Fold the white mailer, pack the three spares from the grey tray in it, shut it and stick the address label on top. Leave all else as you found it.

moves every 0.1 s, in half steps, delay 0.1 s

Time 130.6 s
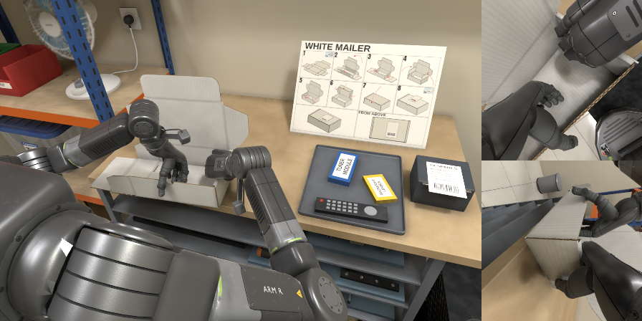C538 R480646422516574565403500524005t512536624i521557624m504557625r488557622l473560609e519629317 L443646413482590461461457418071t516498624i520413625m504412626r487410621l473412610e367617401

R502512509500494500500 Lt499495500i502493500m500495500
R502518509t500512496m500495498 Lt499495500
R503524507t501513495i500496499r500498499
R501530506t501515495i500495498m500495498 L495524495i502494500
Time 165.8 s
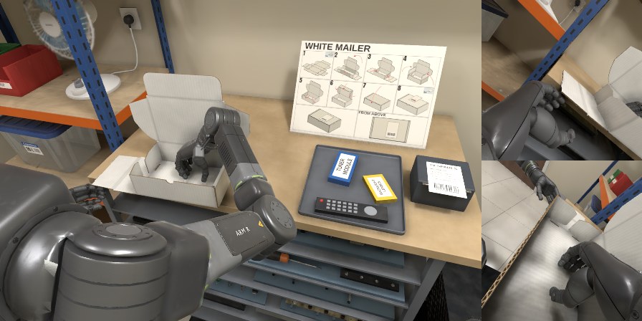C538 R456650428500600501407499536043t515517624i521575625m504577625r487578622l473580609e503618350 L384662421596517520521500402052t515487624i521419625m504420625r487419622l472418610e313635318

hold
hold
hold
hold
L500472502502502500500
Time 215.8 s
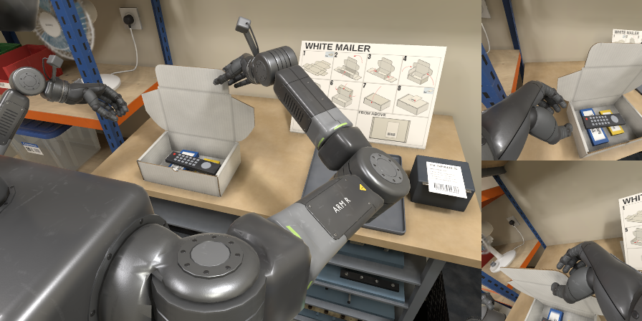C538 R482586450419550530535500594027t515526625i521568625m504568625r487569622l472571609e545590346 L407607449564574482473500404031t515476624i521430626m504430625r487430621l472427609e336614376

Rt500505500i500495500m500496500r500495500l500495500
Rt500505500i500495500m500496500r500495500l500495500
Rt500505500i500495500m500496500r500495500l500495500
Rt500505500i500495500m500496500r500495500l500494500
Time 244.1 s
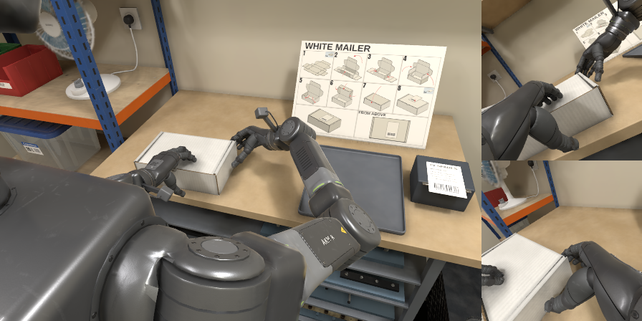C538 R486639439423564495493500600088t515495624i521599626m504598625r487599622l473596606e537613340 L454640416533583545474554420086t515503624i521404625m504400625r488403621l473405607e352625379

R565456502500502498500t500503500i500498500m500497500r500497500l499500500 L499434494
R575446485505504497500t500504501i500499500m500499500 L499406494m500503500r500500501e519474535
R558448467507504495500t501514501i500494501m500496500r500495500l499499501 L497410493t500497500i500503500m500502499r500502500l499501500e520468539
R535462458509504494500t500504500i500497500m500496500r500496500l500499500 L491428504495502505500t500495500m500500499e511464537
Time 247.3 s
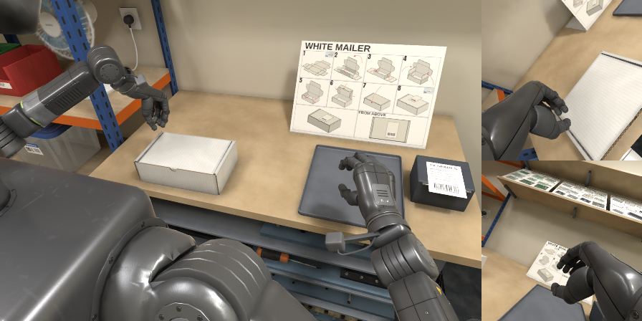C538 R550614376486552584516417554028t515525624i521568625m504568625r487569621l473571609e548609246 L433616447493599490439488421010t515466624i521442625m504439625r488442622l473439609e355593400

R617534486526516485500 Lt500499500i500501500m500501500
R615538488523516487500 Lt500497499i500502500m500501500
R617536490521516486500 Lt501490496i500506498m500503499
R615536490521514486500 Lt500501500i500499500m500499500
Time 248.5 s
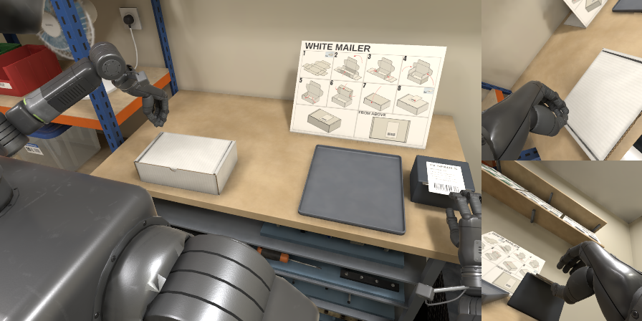C538 R607634373517514598503401514028t515525624i521568625m504568625r487569621l473570609e546628277 L432616449491599489439486422000t515456622i521446624m504444624r488443622l473440609e356592400

Lt500504502i500499501m500500501
Lt500503501
Li500499500
L498504502
hold
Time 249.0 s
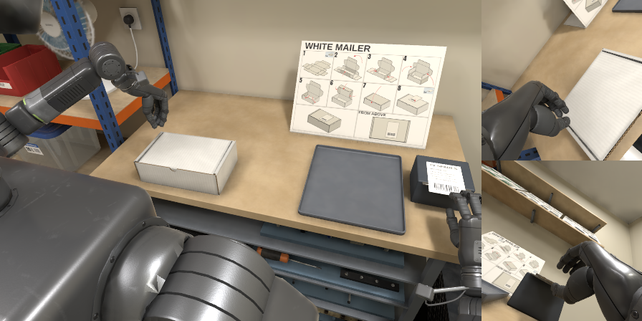C538 R607634373517514598503401514028t515525624i521568625m504568625r487569621l473570609e546628277 L432616449491599489439486422005t515463624i521444626m504443626r488443622l473440609e356592400

hold
hold
R504506528
R509510555500502500500
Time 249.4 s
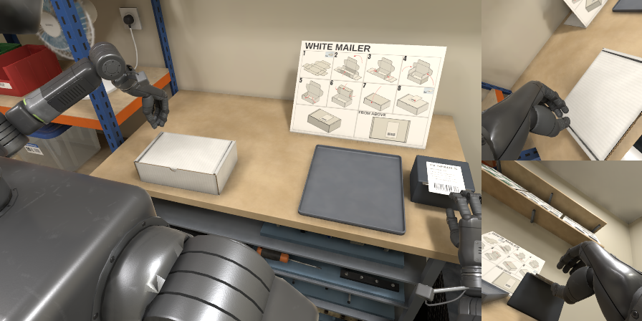C538 R607634373517514597503401514028t515525624i521568625m504568625r487569621l473570609e546628276 L432616449491599489439486422005t515463624i521443625m504443626r488443622l473440609e356592400

R511510564
R507508546
R503504525
hold
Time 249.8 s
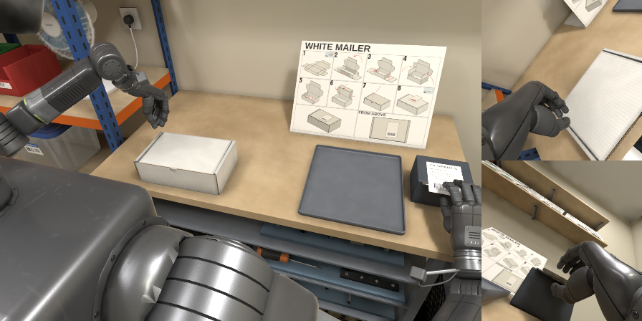C538 R609636384518514597503401513028t515525624i521568625m504568625r487569621l473570609e547628288 L432617449491599489439486422005t515463624i521443625m504443626r488443622l473440609e356592400

hold
hold
hold
Rt500505500i500497500m500495500r500495500l500495500
hold
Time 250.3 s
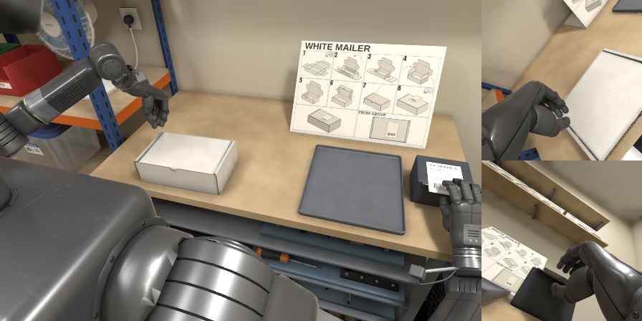C538 R609636384518514597503401514028t515525624i521568625m504568625r487569621l473570609e547628289 L432616449491599489439486422005t515463624i521443625m504443626r488443622l473440609e356592400

Ri500497500m500495500r500495500l500495500
Rt500504500i500497500m500495500r500495500l500495500
Ri500497500m500495500r500495500l500495500
Rt500504500i500497500m500495500r500495500l500495500
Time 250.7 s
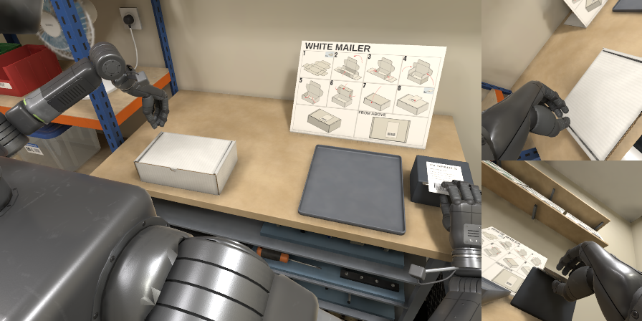C538 R609636384518514597503401514017t515531624i521565625m504562625r487563622l472564609e547628289 L432616449491599489439486422005t515463624i521443625m504443626r488443622l473440609e356592400

Rt500504500i500497500m500495500r500495500l500495500
Rt500504500i500497500m500495500r500495500l500495500
Rt499504500i500497500m500495500r500495500l500494500
Rt499504500i500496500m500495500r500495500
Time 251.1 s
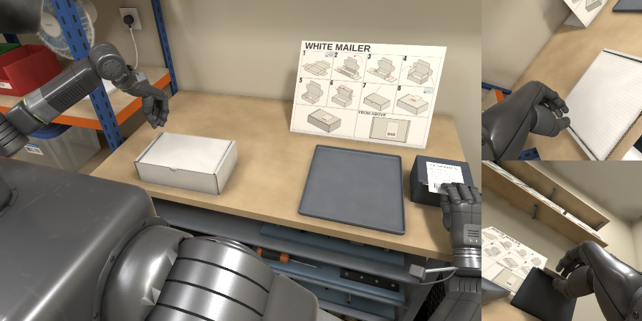C538 R609636384518514597503401514007t516536624i521561625m504555625r487556622l472557609e547628289 L432616449491599489439486422005t515463624i521443625m504443626r488443622l473440609e356592400

Rt500504500m500499500
Rt500505500i500496500 L498502500
Ri500496500r500500499
Ri500496500
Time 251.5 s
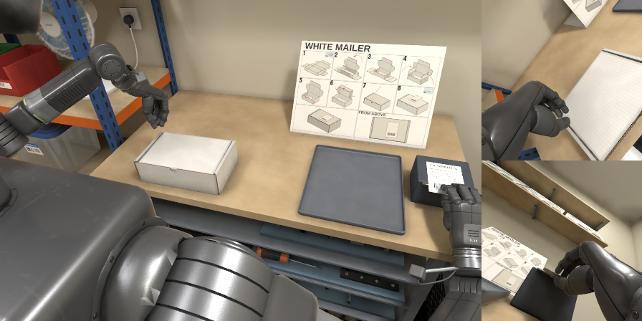C538 R609636384518514597503401514001t515539625i521556625m504554626r487553622l472553609e547628289 L432616449491599489439486422005t515463624i521443625m504443626r488443622l473440609e356592400

Rt500501499i500496500
Rt500505498i500499499m500497498l500497500
Rt501512496i500497498m501495498
Rt502518493i499494497m501495498r501498500
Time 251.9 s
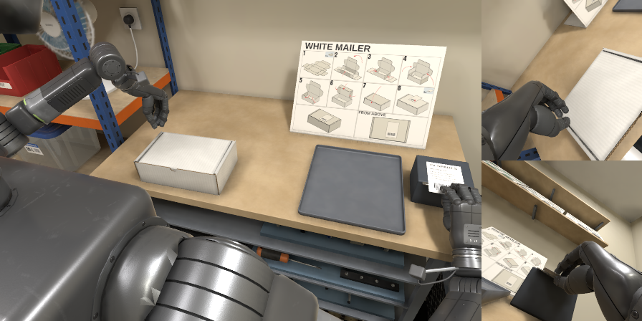C538 R609636384518514597503401514000t515540625i521553625m504554626r487553621l472552609e547628289 L432617449491599489439486422005t515463624i521443625m504443626r488443622l473440609e356592400

Rt502519493i499492497m501494498r501498499
Rt502517493m500494497r501497499
R498502500
Rl501499499
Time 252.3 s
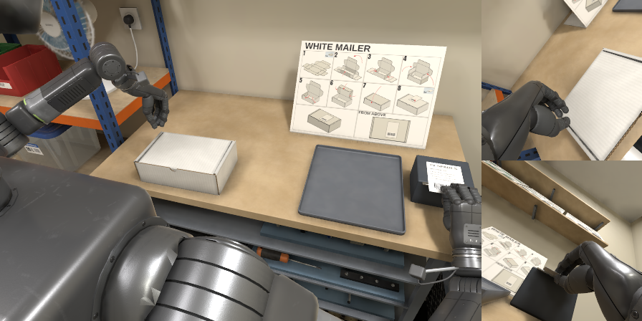C538 R609636384518514597502401514000t515543624i521553625m504554626r488553622l472550610e547628289 L432617449491599489439486422005t515463624i521443625m504443626r488443622l473440609e356592400

hold
R498502500
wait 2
Re507492497
Re514484491
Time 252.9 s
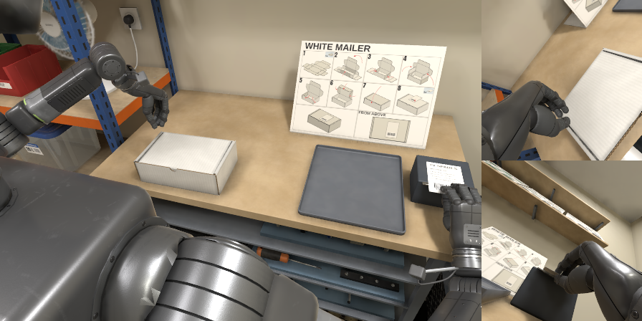C538 R609636384518514597502401514000t515543624i521553625m504554626r488553622l472550609e547628289 L432617449491599489439486422005t515463624i521443625m504443626r488443622l473440609e356592400

Re521478488
Re521476488
Re522474490
Re520474492
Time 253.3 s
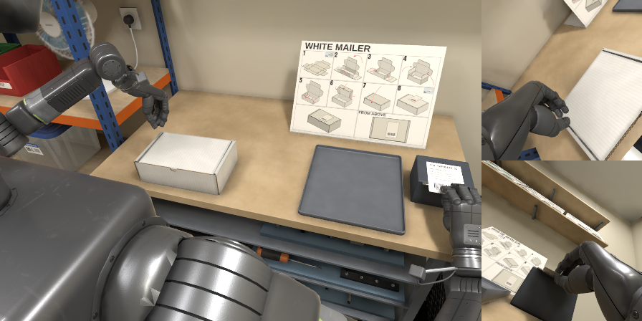C538 R609636384518514597502401513000t515543624i521553625m504554626r488553622l472550609e551624288 L432617449491599489439486422005t515463624i521443625m504443626r488443622l473440609e356592400

Re520474494
Re519474496
Re519474498
Re518474500
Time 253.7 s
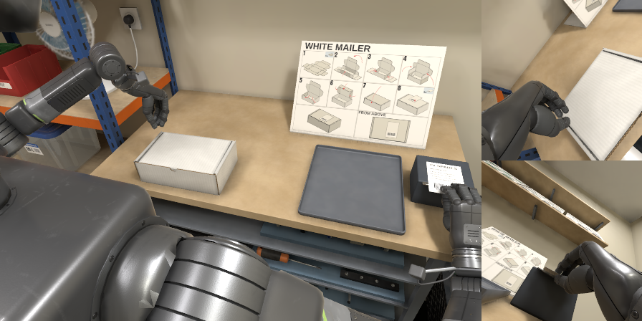C538 R609636384518514597502401514000t515543624i521553625m504554626r488553622l472550609e555619287 L432617449491599489439486422005t515463624i521443625m504443626r488443622l473440609e356592400

Re518474502
Re518474504
Re518474504
Re517474506
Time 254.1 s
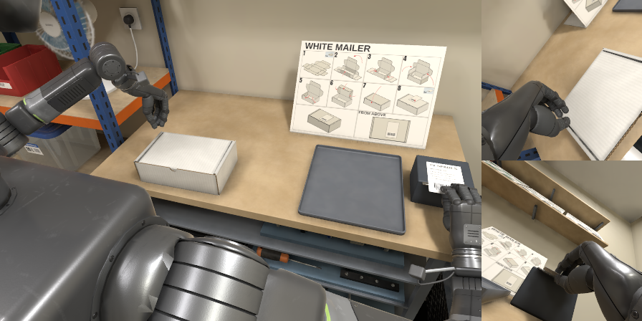C538 R609636384518514597502401513000t515543624i521553625m504554626r488553622l472550609e558615288 L432617449491599489439486422005t515463624i521443625m504443626r488443622l473440609e356592400

Re515476507
R498498500e513476505
R498480500
R498460500
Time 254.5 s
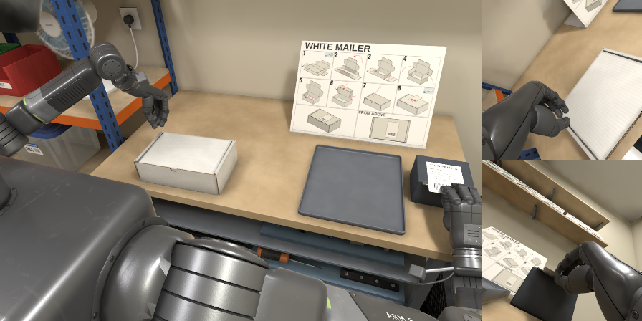C538 R609636384518514597502401514000t515543624i521553625m504554626r488553622l472550609e561610289 L432616449491599489439486422005t515463624i521443625m504443626r488443622l473440609e356592400

R496446499
R492444500
R481446504
R467450511t502515494
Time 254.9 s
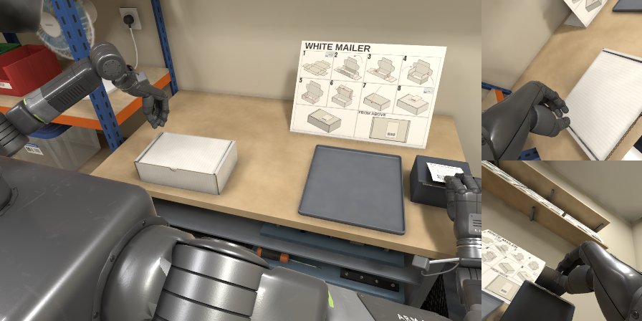C538 R609627384518514597503401514000t515543624i521554625m504553626r488551621l473550609e564603284 L432616449491599489439486422005t515463624i521443625m504443626r488443622l473440609e356592400

R436462521502498498500
R405474533504498499500
R387486540504498499500
R385488541504498499500
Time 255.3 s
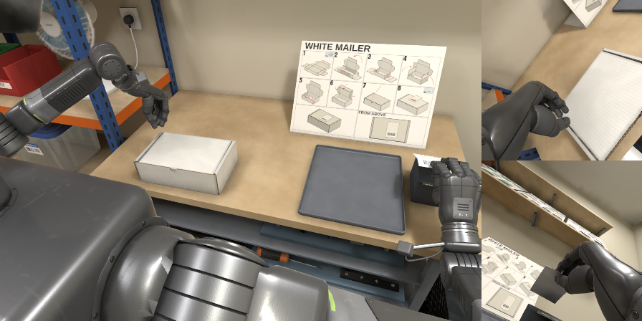C538 R598619388518513598502401513000t515543624i521554625m504553626r488551621l473550609e565599279 L432616449491599489439486422005t515463624i521443625m504443626r488443622l473440609e356592400

R385490541504498499500e494516507
R385492541504498499500e493522515
R385492541504496499500
R387494540
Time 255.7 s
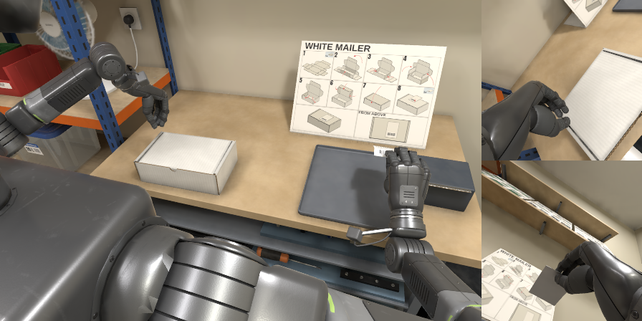C538 R575617397517510598502401510000t515543624i521554625m504553626r488551621l473550609e564602280 L432616449491599489439486422005t515463624i521443625m504443626r488443622l473440609e356592400

R387492540502498498500
R387492540504498499500
R383492541e473550539
R387492540504498501500t502514494i500491496l500501500e470548545
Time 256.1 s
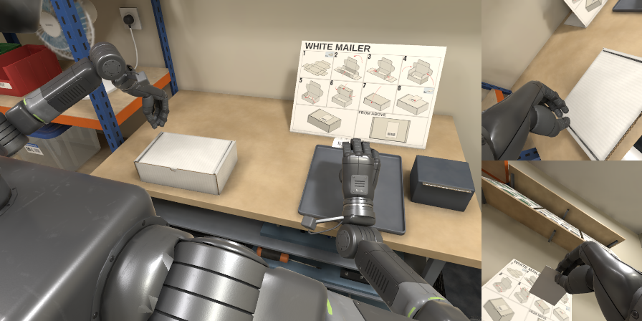C538 R553615405516508598501400508000t515543624i521554625m504553626r488551621l473550609e560611285 L432617449491599489439486422005t515463624i521443625m504443626r488443622l473440609e356592400

R387492540504498501500
R387492540504498499500
R385492541
R385494539502496498500
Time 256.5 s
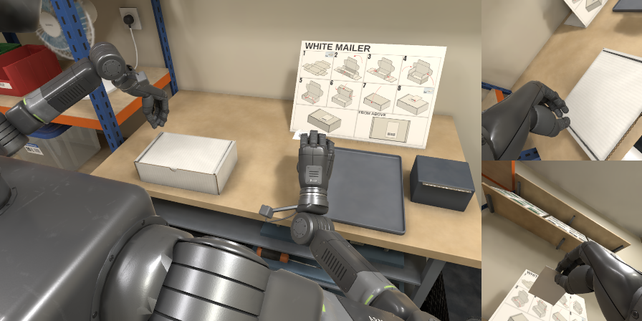C538 R531613414515506599501400505000t515543624i521554625m504553626r488551621l473550609e553622294 L432617449491599489439486422005t515463624i521443625m504443626r488443622l473440609e356592400

R386496535e445544556
R384500528e441540555
R383504522498500502500e435542547
R383510514495500503500e428542540
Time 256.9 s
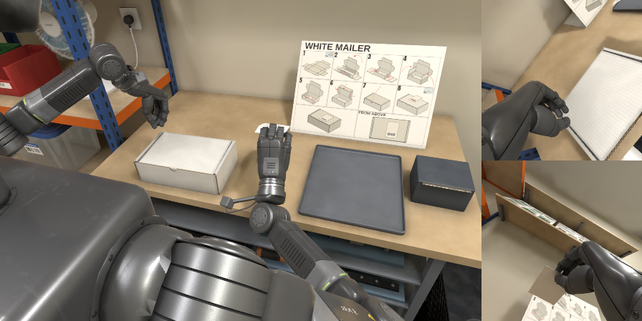C538 R508612421514504599501400504000t515543624i521554625m504553626r488551621l473551609e541632305 L432617449491599489439486422005t515463624i521443625m504443626r488443622l473440609e356592400

R381512510493498503500
R382512508493498503500
R384512508493500503500
R379514509493500503500t501514495e414524537
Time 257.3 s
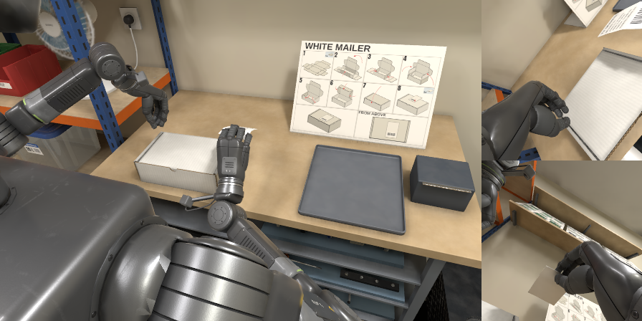C538 R484614424513509599502400508000t515543624i521554625m504553626r488551621l473551609e526640312 L432617449491599489439486422005t515463624i521443625m504443626r488443622l473440609e356592400

R381514510491500502500e419514542
R382514508491500502500e418508540
R392514508493500503500
R407518507495498503500
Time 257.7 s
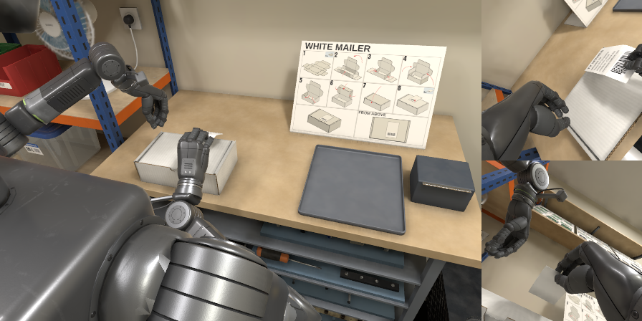C538 R460617426514514598504401514000t515543624i521554625m504553626r488551621l473551609e509644320 L432617449492599489439486422005t515463624i521443625m504443626r488443622l473440609e356592400

R442528504
R478538499
R500542498
R505538497
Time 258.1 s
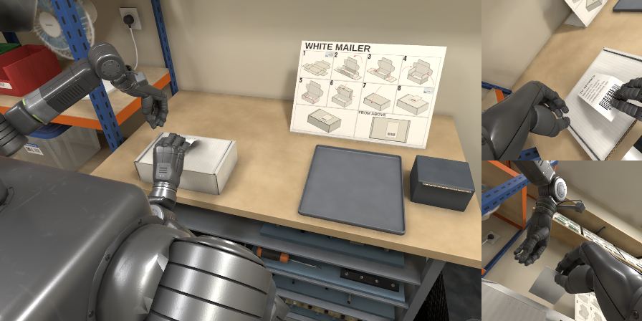C538 R447622428513516598505401516000t515543624i521554625m504553626r488551621l473551609e498644323 L431617449492599489439486422005t515463624i521443625m504443626r488443622l473440609e356592400

R501534496498500500500
R501530496
R501520496
hold
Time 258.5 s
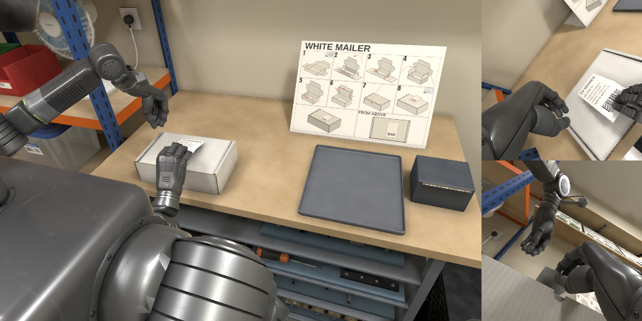C538 R447629427513517598505402517000t515543624i521554625m504553626r488551621l473551609e497645322 L432617449492599489439486422005t515463624i521443625m504443626r488443622l473440609e356592400

hold
hold
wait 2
R503500497
hold
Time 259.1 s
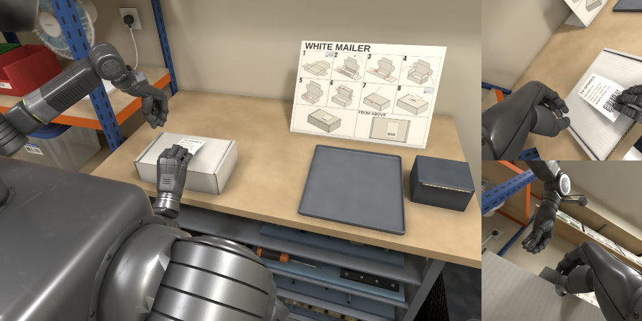C538 R447630427513517598505402517000t515543624i521554625m504553626r488551621l473551609e497645322 L432617449492599489439486422005t515463624i521443625m504443626r488443622l473440609e356592400

hold
hold
L545512489
L588524480498498502500
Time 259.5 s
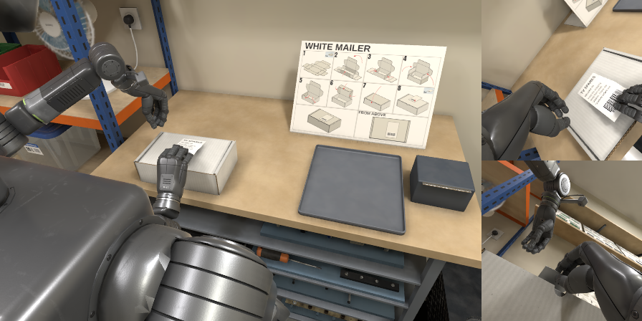C538 R447629427513517598505402517000t515543624i521554625m504553626r488551621l473551609e498645321 L432617449492599489439486422005t515463624i521443625m504443626r488443622l473440609e356592400

L614540475
L601552478500496502500e573516511
L565562485
L526562491500498500500
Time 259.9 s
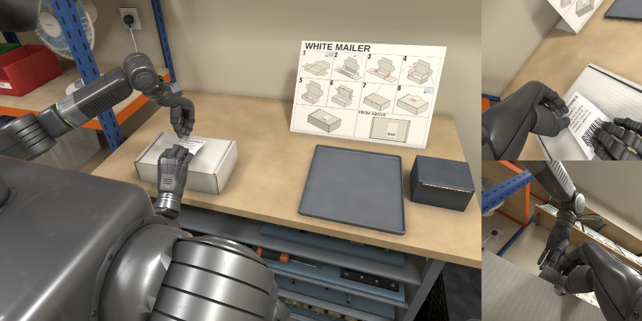C538 R448629427513517598505402517000t515543624i521554625m504553626r488551621l473551609e498645321 L452625445491599488441484421005t515463624i521443625m504443626r488443622l473440609e370595403

R498500498 L503550497
L498536498
hold
L499522496
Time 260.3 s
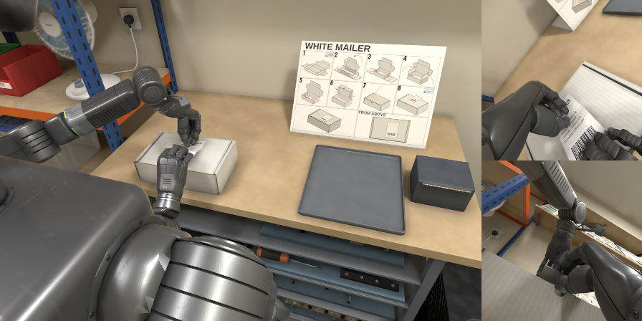C538 R447629427513517598505402517000t515543624i521554625m504553626r488551621l473551609e498645321 L454632445492599488441486421003t515463624i521445624m504445625r488443622l473440609e372599402

Lm499497500
L497520495i500497502m499496501
Li500496502
Li500495502
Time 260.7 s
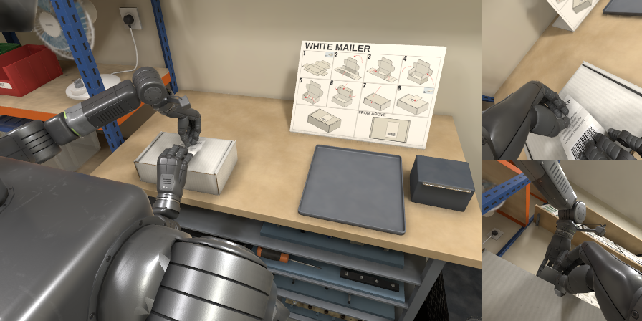C538 R447629427513517598505402517000t515543624i521554625m504553626r488551621l473551609e498645322 L454632445492599488441486421003t515463624i521446624m504444624r488443622l473440609e372599402

Li500494502
Rt500507498i499495499m500497499 Lt501501500i500493502m500497502
R502500498t500501500i500499500m500499500
R502498498t500499500i500501500m500501500r500501500l500501500 Li500492502m500496502
R502498498t500499499i500502499m500502499r500502500l500502500
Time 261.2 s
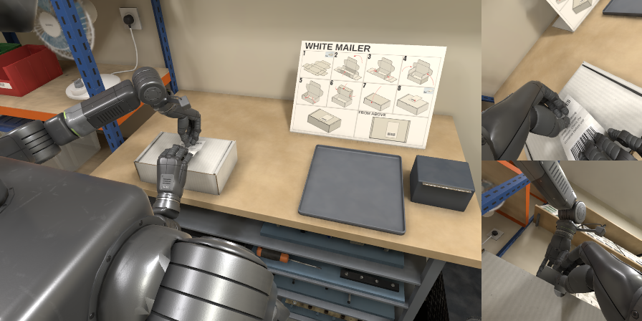C538 R447629427513517598505401516000t515542624i521554625m504554626r488551621l473551609e498645322 L454632445492599488441486421003t515463624i521446625m504444625r488443622l473440609e372599402

R501498496t500501499i500500499m500500499r500501500l500501500 Lt500501501i501491503
R499498494t500501500m500501500 L497520497
R498498489t500495499i500506500m500506500r500507500l500506500e506502499 L498520500i501490503m500496503
R499498485t500492499i500507501m500507500r500509501l500511500
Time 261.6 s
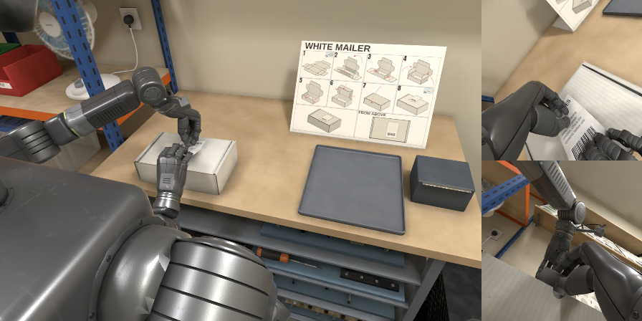C538 R447628427513517598505402517001t515539625i521555624m504555625r488552621l473552609e498645321 L454632445492599488441486421003t515463625i521446625m504444625r488443622l473440609e372599402

R499498484t499494498i500505501r500508501 L498520502i501489503
R498496481t499498498l500506501 L498520502i501488504
R496500479 Li501486504m500493504
R495500476t499502499l500501500 L500518502t500500499i501484504
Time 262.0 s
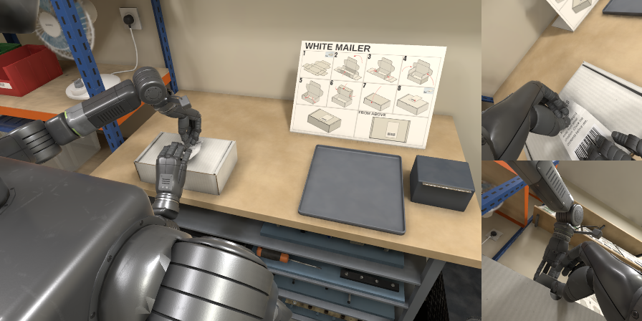C538 R447628425514517598505401516018t515528625i521561625m504561625r488561622l473563609e499645321 L454632445492599488440485421002t515464625i521448624m504446624r488443622l473440609e373599402

R495502476t499504499 L499518504i501483504m500491504
R495502476t499506499 L499518504i501482504m500490504
R495500476t499507498r499501500l500501500 L499518504i501481504m500489504
R495500474t499508498 Li501480505m499488505
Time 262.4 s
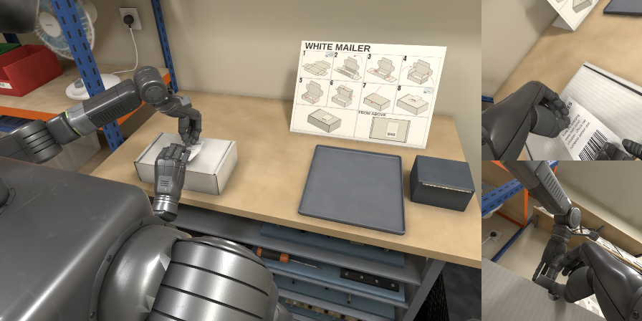C538 R447627423514517598505401516020t515527625i521561625m504562625r488561622l473564609e499646319 L454632446492599488441485421001t515464624i521448624m505447624r488443622l473440609e373599403

R494498478t500509498 L500520502i501481505
Rt502510498 L498520500i501481505m499489505
Rt502509498 Li501480504m499489504
Rt501499501
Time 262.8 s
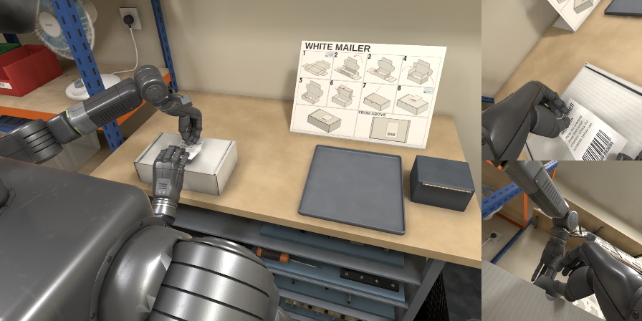C538 R446627420513516598505401516013t514534623i521561625m504562625r487562622l473564609e499647317 L454632447492599488441486421005t515464624i521444625m504443625r488443622l473440609e373599403

Li501483503
hold
Rt500499500 L500524502m499493503
R503504503 Li501484503
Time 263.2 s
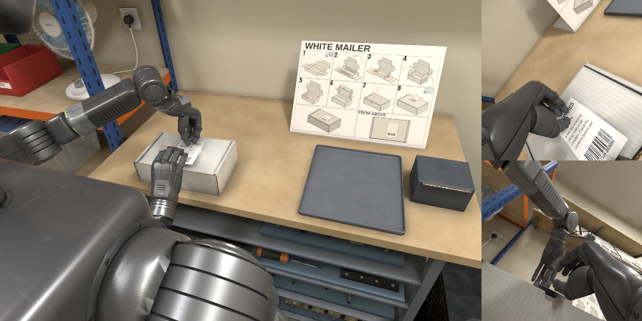C538 R446627419513517598505401516013t515533624i521561625m504562625r487562622l473564609e499647317 L454631446492599489441486421007t515464624i521442625m504441626r488443622l473440609e373599403

Lm499494503
hold
hold
R503506505 Lm500494503
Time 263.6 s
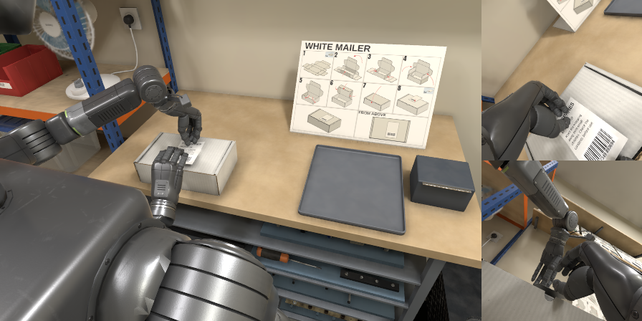C538 R446627419513517598505401516014t515532624i521561625m504562625r487562622l473564609e499647317 L454631446492599488441486421007t515464624i521442625m504442626r488443622l473440609e373599403

R503508507 Li502485504
R503506507 Lm500495503
hold
hold
